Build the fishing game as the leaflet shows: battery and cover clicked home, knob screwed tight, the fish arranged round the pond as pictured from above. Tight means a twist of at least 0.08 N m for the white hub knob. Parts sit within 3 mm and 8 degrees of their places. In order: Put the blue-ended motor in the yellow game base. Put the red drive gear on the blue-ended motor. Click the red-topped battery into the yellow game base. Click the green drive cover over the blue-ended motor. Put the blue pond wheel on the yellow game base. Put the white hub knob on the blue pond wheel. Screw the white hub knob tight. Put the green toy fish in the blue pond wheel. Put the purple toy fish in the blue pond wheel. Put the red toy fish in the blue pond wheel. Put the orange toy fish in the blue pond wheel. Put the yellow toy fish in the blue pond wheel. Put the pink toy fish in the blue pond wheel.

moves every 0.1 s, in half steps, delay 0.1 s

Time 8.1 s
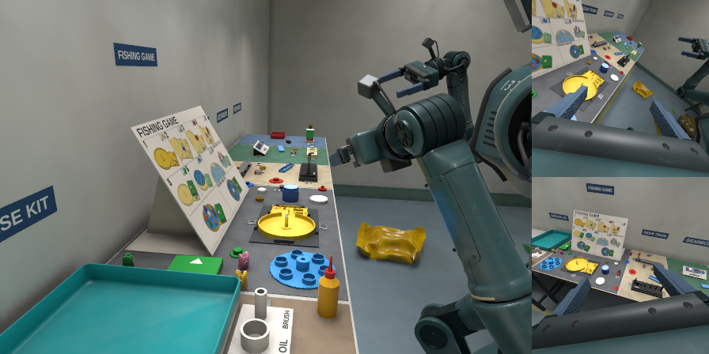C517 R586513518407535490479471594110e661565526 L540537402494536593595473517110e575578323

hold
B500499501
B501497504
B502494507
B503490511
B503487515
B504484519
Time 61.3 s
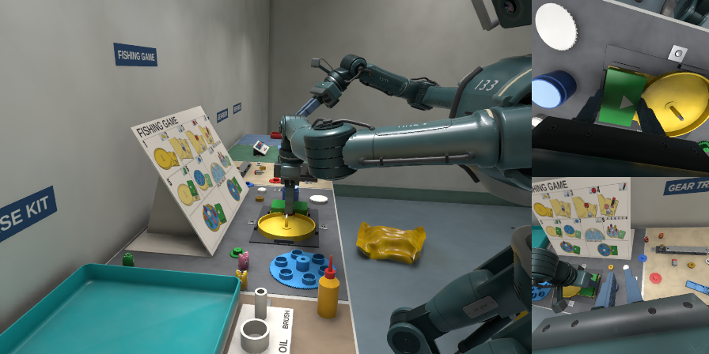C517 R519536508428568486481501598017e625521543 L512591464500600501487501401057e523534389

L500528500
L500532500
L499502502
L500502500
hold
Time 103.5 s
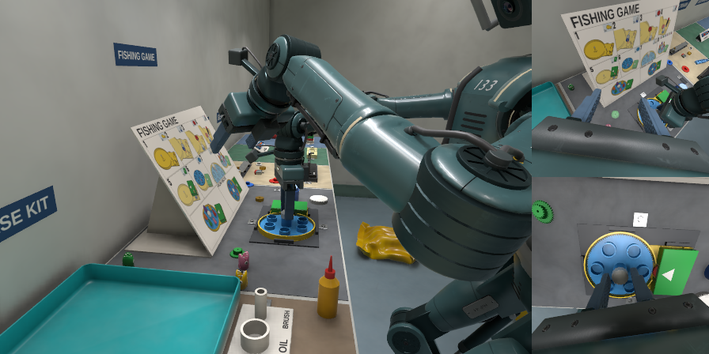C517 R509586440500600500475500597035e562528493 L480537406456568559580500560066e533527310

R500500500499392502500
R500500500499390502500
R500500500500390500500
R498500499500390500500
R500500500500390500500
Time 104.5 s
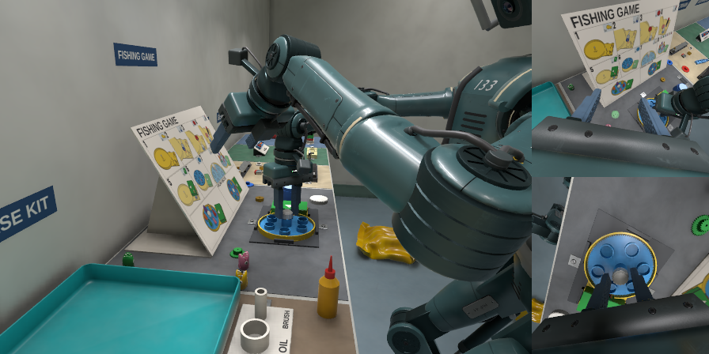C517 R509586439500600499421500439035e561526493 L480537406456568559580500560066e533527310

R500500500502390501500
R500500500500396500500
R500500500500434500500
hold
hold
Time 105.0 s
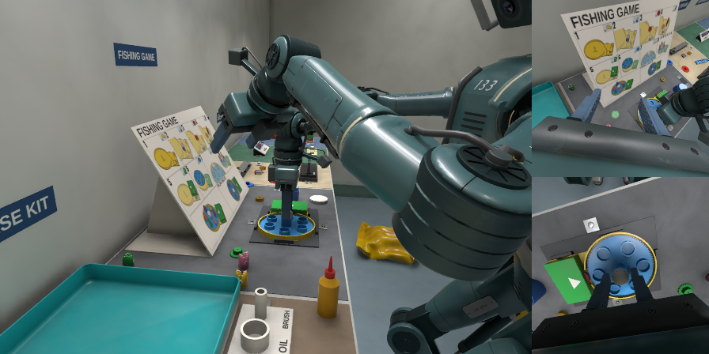C517 R509586439500600500487500401035e561525493 L480537406456568559580500560066e533527310

hold
R499498502500500500482
hold
R500500500
hold
hold
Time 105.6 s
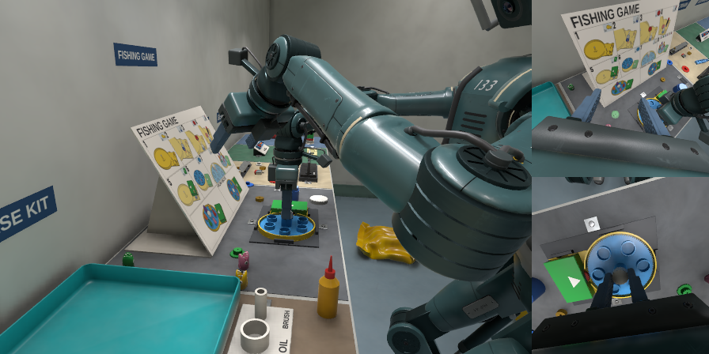C517 R508585439500600500487500401026e561525493 L480537406456568559580500560066e533527310

hold
R500500500500516500500
R500500500500542500500
R500500500500568500500
R500500500500590500500
R500500500500600500500
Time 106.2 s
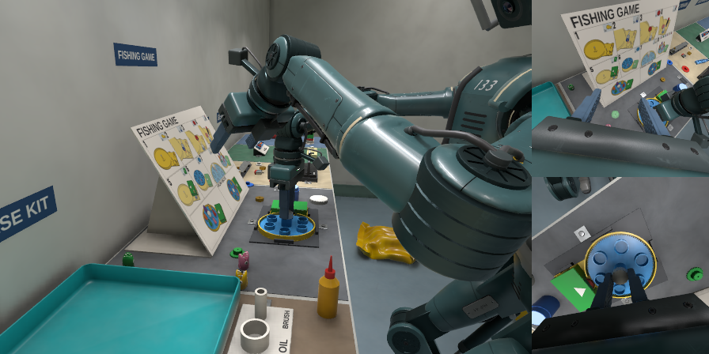C517 R508585439500600500454500411026e561525493 L480537406456568559580500560066e533527310

R500500500500604500500
R500500500500604500500
R500500500500604500500
R500500500500606500500
R500500500501606498500
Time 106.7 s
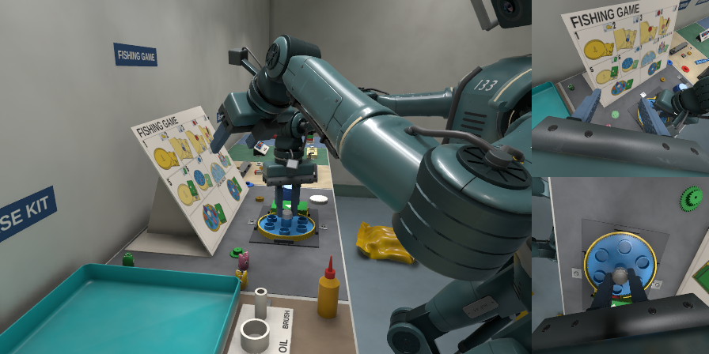C517 R508585439500600500401500483026e561526493 L480537406456568559580500560066e533527310

R500500500500606497500
R500500500500604500500
R500500500500606500500
R500500500500606500500
R500500500500604497500e501512498
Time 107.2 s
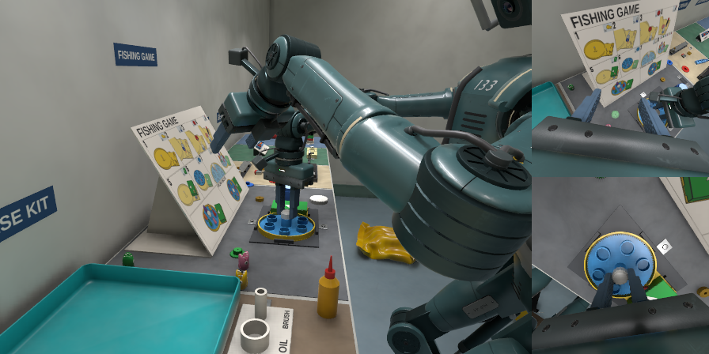C517 R509585439500600500429500570026e561526493 L480537406456568559580500560066e533527310

R500500500501604498500
R500500500500604500500
R500502500500604500500
R500500500500590500500
R499500502498568499500
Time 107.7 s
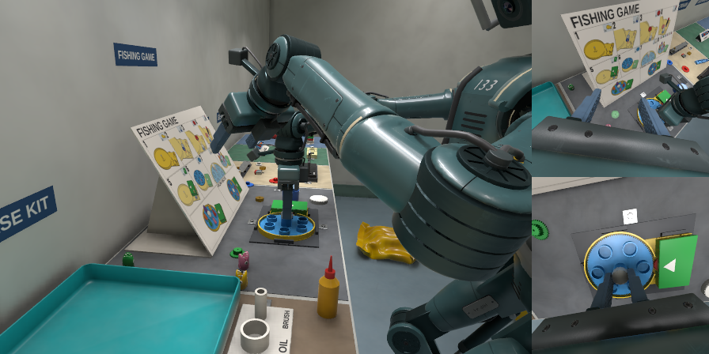C517 R509585439500600500513500599026e562528493 L480537406456568559580500560066e533527310

R499500502498550499500
R499500502500542500500
R499500502500542500500
R499500502500542500500
R499500502500540500500
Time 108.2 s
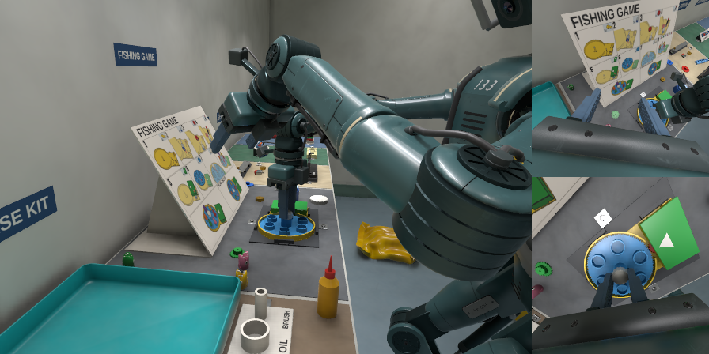C517 R509585439500600499555500584026e562529493 L480537406456568559580500560066e533527310

R499500502500540500500
R500500503501540498500
R500500503501542498500
R500500503500542500500
R500500503500540500500
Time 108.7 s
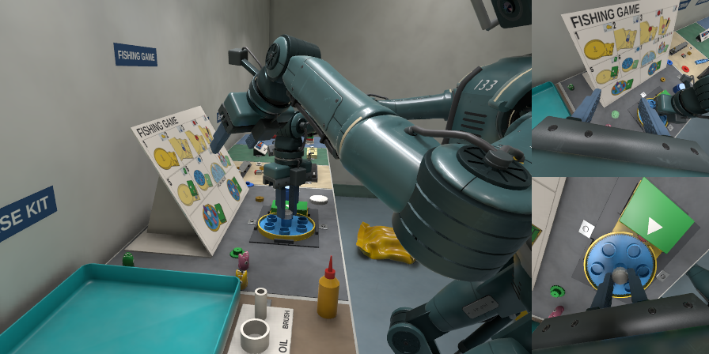C517 R509585439500600499581500558026e562530493 L480537406456568559580500560066e533527310

R500500503501536498500
R500500503501526498500
R500500503501516498500
R500500500500498500500
hold
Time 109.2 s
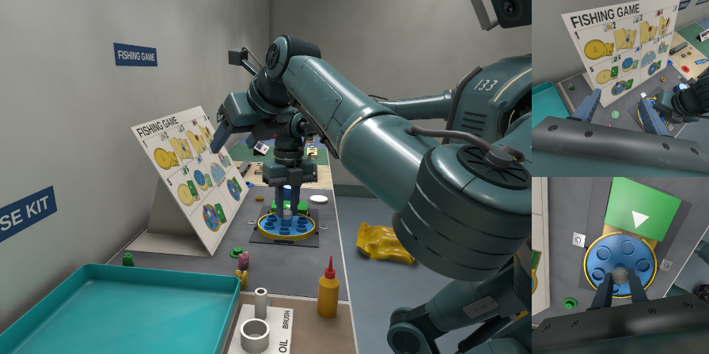C517 R508585439500600499593500538026e562530493 L480537406456568559580500560066e533527310

hold
hold
hold
R500500500500498500510
R500500500500498500509
hold
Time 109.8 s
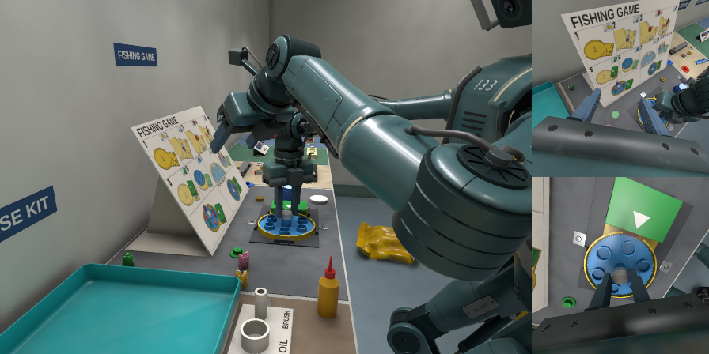C517 R508585439500600499591500541035e562530493 L480537406456568559580500560066e533527310

hold
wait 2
R502472501 L477518490498500499467
R501442508502496501500 L452540481495502496500
R505426539511480506500 L429562471494504495500
R511428574521462511500 L416574466492504494500
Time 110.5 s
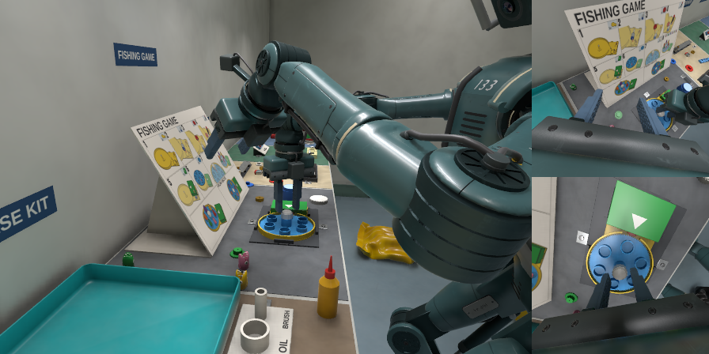C517 R509580440499600500591501542035e562527494 L475540404457569558580500560057e533528310

R516434601527448518500 L408580462492504494500
R516436613527442523500 L403582459492504494500
R516440613525440527500 L403582459491504496500
R515440612524440528500 L408584459491502496500
R515440609520442530500 L415584463491502496500
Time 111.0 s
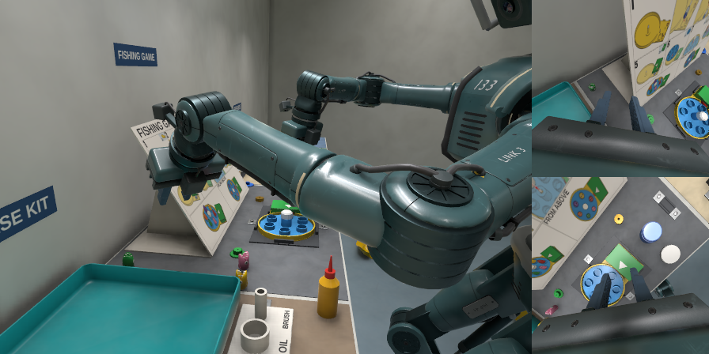C517 R512562465478596516563501577035e572515513 L451561394463575555583500556033e529534318

R513440608517442533500 L426582468491504496500
R514438607513440535500 L450574480492504497500
R515436605510440536500 L474558491495502496500
R516440598506444535500 L491532496
R516446588503448532500
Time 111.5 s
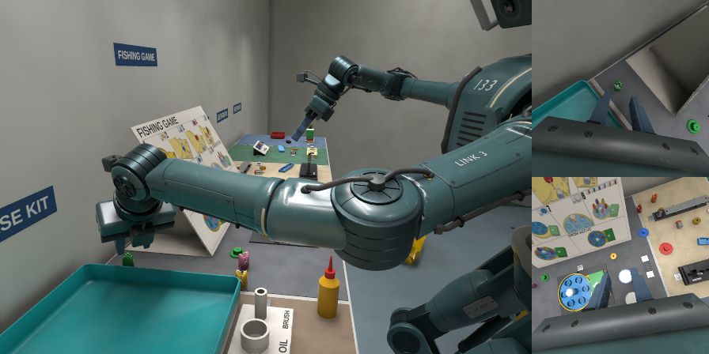C517 R516546492443582508514501599035e603513537 L436580387468580551585499553033e523538331

R512456570499458527500
R508468549498470519500
R503482525500484510500
R501494508500494503500
hold
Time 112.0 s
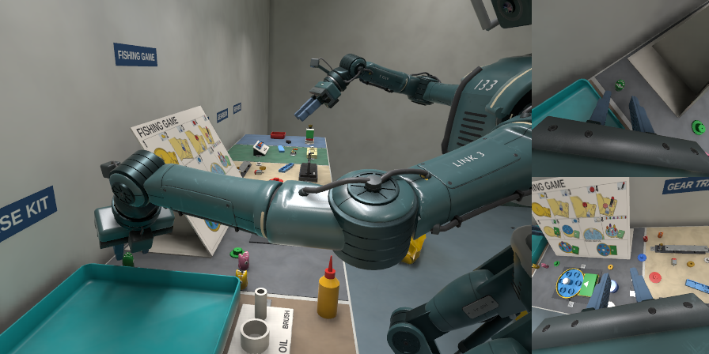C517 R519536508428568487482500598035e626517544 L436582387468580551584500554033e523539332

L500500500
R500502500500500500500
hold
hold
hold
L491514511497500500500
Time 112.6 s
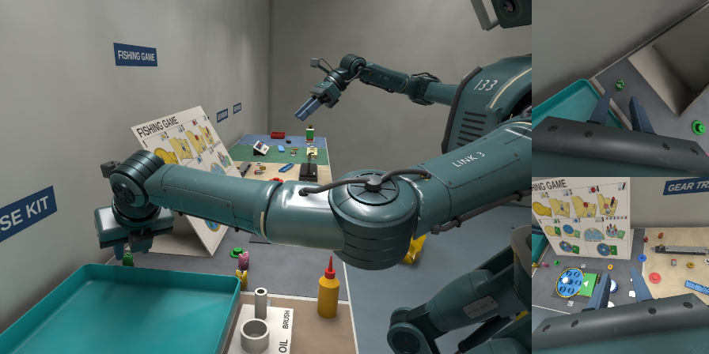C517 R519536508428568486481500598035e626517544 L436582387468580551584500554033e523539332

L480526523
L476530532
L480526530
L483522525
L486520522
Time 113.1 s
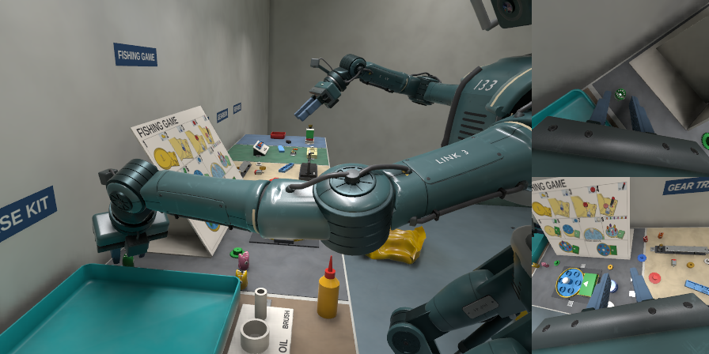C517 R519536508428568486481500598035e626517544 L431587393468581550584500554033e520539342

L492512514
hold
hold
hold
L500500500500500500477
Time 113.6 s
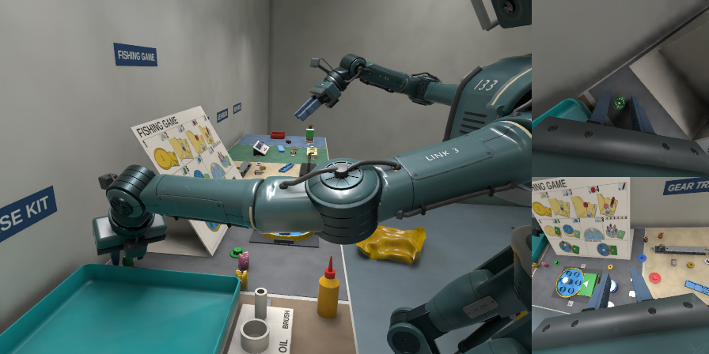C517 R519536508428568486481500598035e626517544 L430590395468581550584500554033e519539347

hold
hold
hold
hold
hold
L500472500
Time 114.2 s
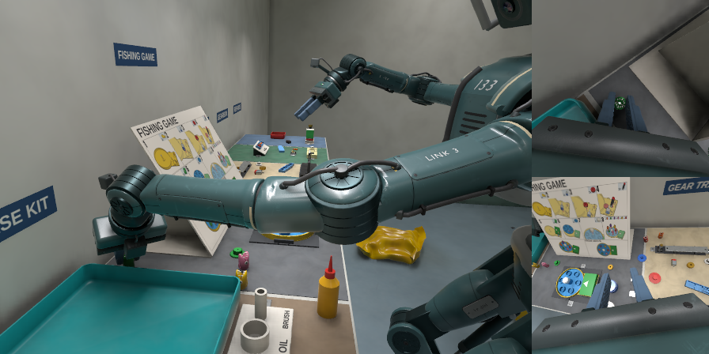C517 R519536508428568486481500598035e626517544 L430590395468581550584500554019e519539347

L504442498500498500500
L521422496500490500500
L540422493500484500500
L559418492500480500500
L572416495503476500500
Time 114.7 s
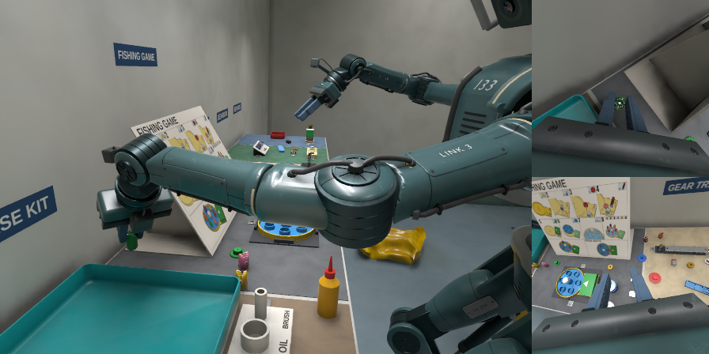C517 R519536508428568486481500598035e626517544 L434576395465581547581501559019e521536336

L589420502503472500500
L602436515501468498500
L610458531500468500500
L611478542500470500500
L612490548501472498500
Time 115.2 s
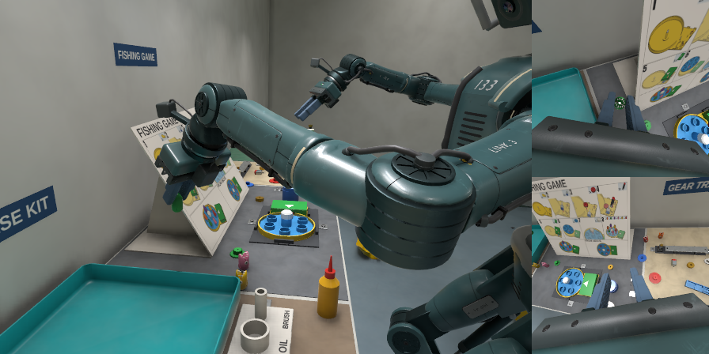C517 R519536508428568486481500598035e626517543 L457558397453580537563501578019e528530319

L614496552501472498500
L614498555501472498500
L613500556501472498500
L613500554501470498500
L613502554500470500500e462504589
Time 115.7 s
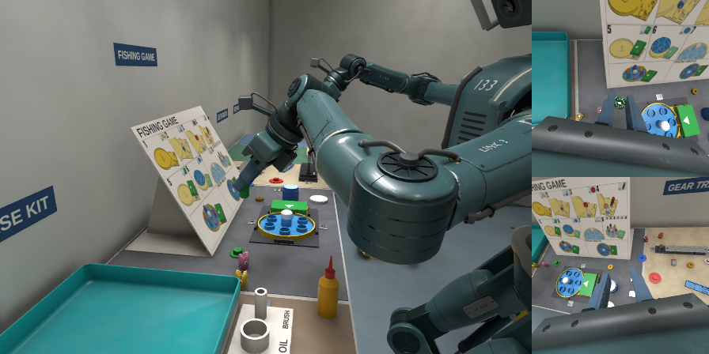C517 R519536508428568486481500598035e626517544 L487557409446580525542500591019e525531324

L613502554500472500500e461484601
Re503494500 L613500554501472498500e464456613
L613504554501470498500e470436628
L611510555501466498500e483424648
L572532550500462497500e500432631
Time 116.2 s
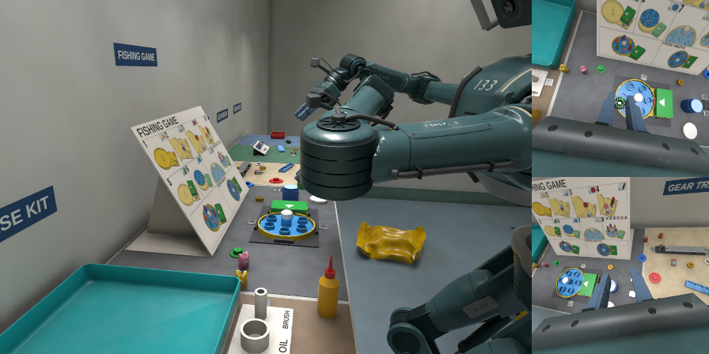C517 R519536508428568486481500598035e626516544 L516557423441580510516500599019e516524351

L510560540500458497500e506456588
L461582528501462498500e508472552
L439586517503472500500e507474528
L448578508503482500500e503486512
L472564504e501508508
